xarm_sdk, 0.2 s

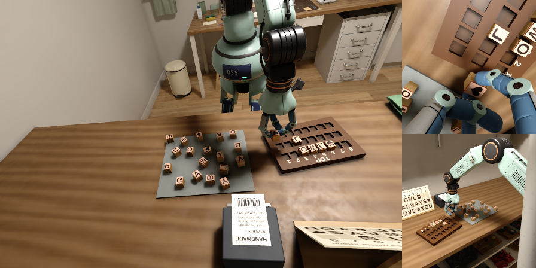R 547 217 904, 2 -1 -100, 91 40 1, 27, tips 0 28 102, 16 8 146, -15 8 146. Camera 1024 230 1356, -64 -35 -68, -32 93 -17
arm.set_servo_cartesian([547.3, 217.5, 903.9, 179.4, 0.8, 113.8])
arm.set_gripper_position(159)
arm.move_thumb(0.0, 28.4, 102.4)
arm.move_index(16.3, 8.1, 146.1)
arm.move_middle(-15.1, 8.4, 146.4)

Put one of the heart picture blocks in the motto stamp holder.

arm.set_servo_cartesian([540.6, 233.3, 890.9, 179.1, 0.1, 114.2])
arm.set_gripper_position(70)
arm.move_thumb(0.0, 28.3, 101.8)
arm.move_index(7.2, 7.6, 142.5)
arm.move_middle(-5.7, 7.4, 142.8)
